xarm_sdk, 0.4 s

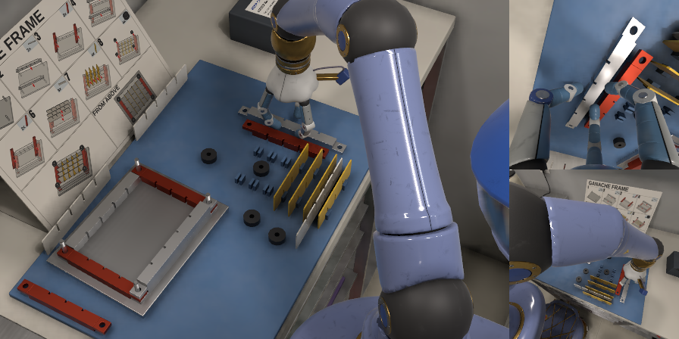R 433 -384 839, 0 0 -100, 1 100 0, 38, tips 0 -27 147, 23 13 146, -22 14 147. Base. Camera 6 505 1912, 31 -55 -78, -88 -48 -2
arm.set_servo_cartesian([433.3, -384.0, 838.8, -179.8, -0.1, 179.7])
arm.set_gripper_position(225)
arm.move_thumb(0.0, -27.4, 146.5)
arm.move_index(23.3, 13.4, 146.3)
arm.move_middle(-22.2, 13.8, 146.6)
base.move(0.0, 0.0, 0.0)

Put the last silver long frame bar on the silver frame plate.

arm.set_servo_cartesian([433.5, -391.4, 837.5, -179.8, -0.1, 179.7])
arm.set_gripper_position(229)
arm.move_thumb(0.0, -26.8, 146.5)
arm.move_index(22.8, 13.9, 146.6)
arm.move_middle(-24.5, 12.9, 146.5)
